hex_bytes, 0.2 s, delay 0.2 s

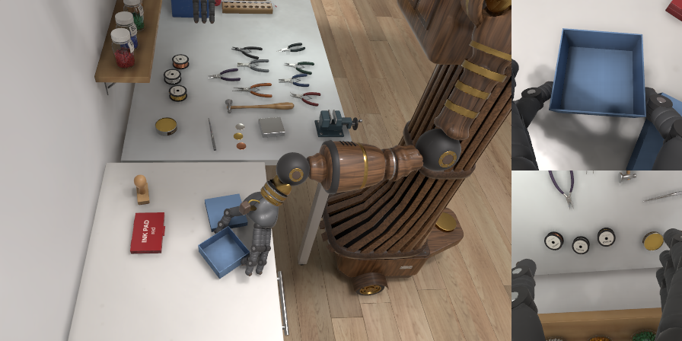R -113 667 1241, 0 100 0, 6 0 -100, 126, tips 0 -75 145, 23 74 147, 0 74 147, -23 74 147. L 7 892 537, -54 72 -43, -63 0 78, 84, tips 0 53 145, 23 -82 143, 0 -48 147, -23 -82 143. Camera 1782, 5 75 66, 100 -7 0

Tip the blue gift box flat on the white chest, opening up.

8018048008008007FF0008008008008008008008008008008008008008567F77A58018007FF3FE8008377FE8007D97EC8007C38008007D97EC
